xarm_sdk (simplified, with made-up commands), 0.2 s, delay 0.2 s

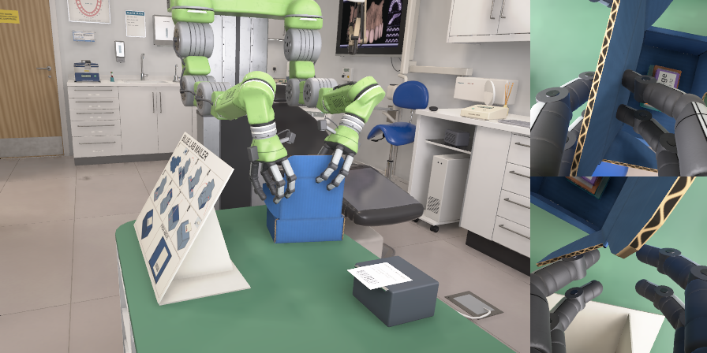R 618 -109 893, 2 20 -98, 94 34 9, 31, tips 18 -24 147, 18 24 146, -18 24 146, -18 -24 146. L 616 26 915, 12 -49 -86, -99 -3 -12, 0, tips 18 8 146, 18 -5 144, -18 -8 147, -18 4 144. Base. Camera 1536 -490 1216, -90 35 -27, 35 94 3
right.set_servo_cartesian([618.4, -108.7, 893.0, 174.6, -10.5, 110.7])
right.set_gripper_position(211)
right.move_thumb(18.0, -23.8, 146.5)
right.move_index(18.4, 23.6, 146.1)
right.move_middle(-18.4, 23.9, 146.2)
right.move_ring(-18.4, -24.0, 146.5)
left.set_servo_cartesian([616.3, 25.7, 915.3, -172.2, -29.6, -91.9])
left.set_gripper_position(0)
left.move_thumb(17.9, 8.0, 145.8)
left.move_index(18.4, -4.7, 144.2)
left.move_middle(-18.4, -8.2, 147.3)
left.move_ring(-18.4, 3.9, 144.4)
base.move(0.0, 0.0, 0.0)

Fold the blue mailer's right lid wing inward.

right.set_servo_cartesian([607.3, -92.5, 898.6, 180.2, -8.9, 78.9])
right.move_thumb(18.2, -23.4, 146.5)
right.move_index(18.4, 23.7, 146.1)
right.move_middle(-18.4, 24.0, 146.2)
right.move_ring(-18.4, -23.5, 146.4)
left.set_servo_cartesian([617.0, 24.6, 915.9, -172.1, -29.7, -91.4])
left.set_gripper_position(3)
left.move_thumb(19.0, -25.4, 123.3)
left.move_index(18.4, 34.2, 113.2)
left.move_middle(-18.4, 40.0, 106.7)
left.move_ring(-18.4, -33.4, 114.8)
base.move(0.1, 0.1, 0.0)
